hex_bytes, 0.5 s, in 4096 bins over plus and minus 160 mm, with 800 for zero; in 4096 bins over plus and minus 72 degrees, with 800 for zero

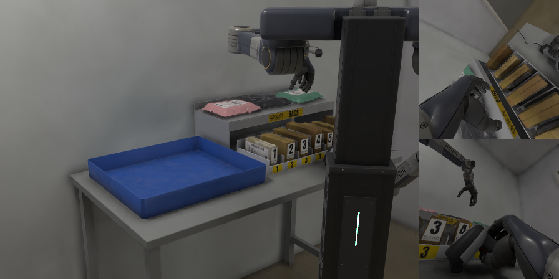R 525 610 1746, -54 21 81, 22 -90 38, 37, tips 14 17 124, 20 69 125, 4 70 125, -13 69 122, -28 67 109. L 365 384 1910, -35 93 5, -75 -25 -61, 74, tips 15 -3 125, 21 -91 126, 4 -91 125, -13 -91 121, -27 -91 108. Base. Camera 1461, 0 30 95, 100 1 0

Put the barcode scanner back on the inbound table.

7F07F1805800800800C4D7FA72984B7FC87282480183F8137F882D80E8008008008008008008008008003BA800800800800800800800800800800800800800800800800800800
